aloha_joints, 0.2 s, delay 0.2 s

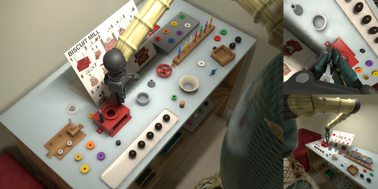R joints 99 26 56 108 88 59 -124, 673 -21 913, 0 0 -100, -42 91 0, 9. Torso joints 791. Base. Camera 146 552 2062, 33 -46 -83, -81 -58 0
[1.732, 0.451, 0.985, 1.887, 1.539, 1.037, -2.169, 0.08, 0.791, 0.000, 0.000, 0.000]

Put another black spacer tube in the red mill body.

[1.793, 0.410, 0.904, 1.886, 1.589, 0.965, -2.169, 0.00, 0.789, 0.000, 0.000, 0.000]
